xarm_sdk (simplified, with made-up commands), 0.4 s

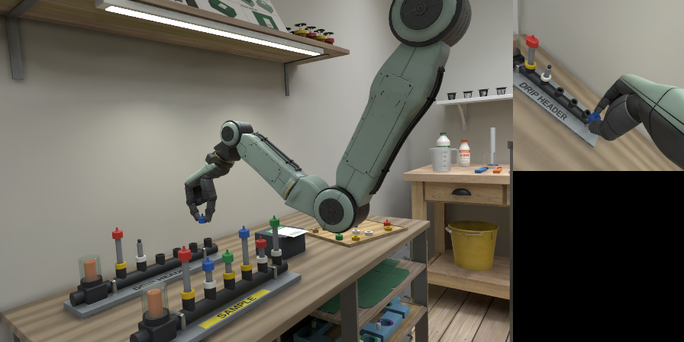R 676 -130 160, 3 -1 -100, 98 -19 3, 9, tips 20 36 148, 21 74 150, 8 54 76, -13 52 68. Base. Camera 102 762 378, 40 -91 -10, -92 -40 -6
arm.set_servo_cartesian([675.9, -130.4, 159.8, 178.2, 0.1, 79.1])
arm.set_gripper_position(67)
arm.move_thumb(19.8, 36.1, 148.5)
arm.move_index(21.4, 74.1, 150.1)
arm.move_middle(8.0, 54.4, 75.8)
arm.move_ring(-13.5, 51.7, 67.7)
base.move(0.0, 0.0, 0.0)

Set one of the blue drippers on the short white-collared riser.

arm.set_servo_cartesian([732.3, -45.4, 167.9, 178.0, -0.2, 76.1])
arm.set_gripper_position(0)
arm.move_thumb(21.4, 48.8, 145.4)
arm.move_index(22.9, 62.0, 146.7)
arm.move_middle(8.0, 54.4, 75.7)
arm.move_ring(-13.5, 51.8, 67.7)
base.move(0.1, 0.0, 0.0)
